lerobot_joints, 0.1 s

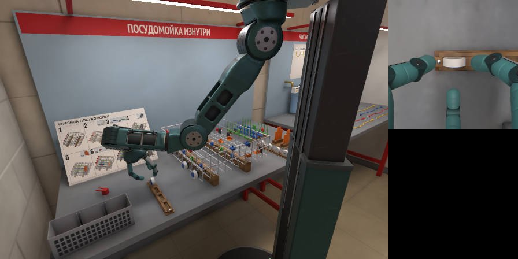R joints -18 30 68 -53 -110 -107, 485 25 72, -25 -24 -94, -28 94 -17, 48, tips 0 -32 153, 28 16 152, -28 16 153. Torso joints 737. Base. Camera 111 631 505, 25 -91 -34, -97 -25 -4
{"j1.pos": -18.4, "j2.pos": 30.1, "j3.pos": 68.1, "j4.pos": -53.0, "j5.pos": -110.1, "j6.pos": -107.2, "grip.pos": 33, "thumb_x.pos": 0.0, "thumb_y.pos": -32.2, "thumb_z.pos": 152.6, "index_x.pos": 28.0, "index_y.pos": 16.2, "index_z.pos": 152.5, "middle_x.pos": -28.1, "middle_y.pos": 16.2, "middle_z.pos": 152.9, "t1.pos": 737.2, "forward.pos": 0.0, "left.pos": 0.0, "turn_left.pos": 0.0}

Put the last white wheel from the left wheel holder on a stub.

{"j1.pos": -18.4, "j2.pos": 30.2, "j3.pos": 67.6, "j4.pos": -52.9, "j5.pos": -109.8, "j6.pos": -106.8, "grip.pos": 32, "thumb_x.pos": 0.0, "thumb_y.pos": -32.7, "thumb_z.pos": 152.7, "index_x.pos": 28.1, "index_y.pos": 15.8, "index_z.pos": 152.5, "middle_x.pos": -27.8, "middle_y.pos": 16.6, "middle_z.pos": 153.0, "t1.pos": 738.2, "forward.pos": 0.2, "left.pos": 0.0, "turn_left.pos": 0.0}
